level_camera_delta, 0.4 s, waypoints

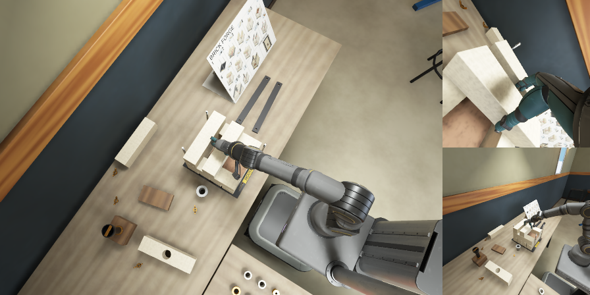R 11 1037 288, 6 98 20, -86 -5 51, 80, tips 13 -7 104, 18 86 105, 3 86 105. Base. Camera 1243, 0 96 27, 100 0 0

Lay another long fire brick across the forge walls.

R495494505500498532501t500500500i500501499m500500500 B500500500
